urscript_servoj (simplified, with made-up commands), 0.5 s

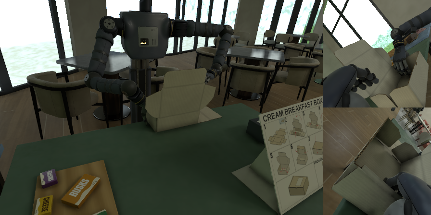R joints 29 24 -34 88 66 -76 -66, 508 -90 797, 14 3 -99, -6 100 2, 36, tips 15 21 124, 21 73 125, 4 72 125, -13 72 122, -28 75 109. L joints 86 83 -134 119 41 27 16, 398 221 902, 36 -52 -78, -43 64 -63, 85, tips 15 4 124, 21 -94 126, 4 -98 125, -13 -97 122, -28 -94 107. Torso joints 709. Base. Camera 1348 -348 1311, -84 31 -44, 33 94 3
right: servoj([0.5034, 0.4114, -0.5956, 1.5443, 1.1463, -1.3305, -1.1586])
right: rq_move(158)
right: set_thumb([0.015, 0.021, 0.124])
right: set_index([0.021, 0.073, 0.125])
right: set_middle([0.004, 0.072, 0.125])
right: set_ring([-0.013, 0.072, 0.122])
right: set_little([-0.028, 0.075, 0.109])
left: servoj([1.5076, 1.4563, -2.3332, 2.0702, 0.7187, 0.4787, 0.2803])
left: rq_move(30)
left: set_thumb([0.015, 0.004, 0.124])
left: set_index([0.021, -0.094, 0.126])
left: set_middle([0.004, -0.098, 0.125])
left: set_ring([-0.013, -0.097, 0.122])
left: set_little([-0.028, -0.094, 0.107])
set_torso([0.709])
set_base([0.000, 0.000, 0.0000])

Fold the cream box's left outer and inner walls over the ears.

right: servoj([0.5020, 0.4022, -0.6126, 1.5204, 1.1178, -1.3184, -1.1612])
right: rq_move(139)
right: set_index([0.021, 0.086, 0.127])
right: set_little([-0.027, 0.075, 0.109])
left: servoj([0.8415, 1.3682, -2.1463, 1.9577, 1.1885, 1.0712, -0.3664])
left: rq_move(145)
left: set_thumb([0.015, -0.021, 0.124])
left: set_index([0.021, -0.074, 0.126])
left: set_middle([0.004, -0.075, 0.125])
left: set_ring([-0.013, -0.075, 0.122])
left: set_little([-0.028, -0.079, 0.110])
set_torso([0.708])
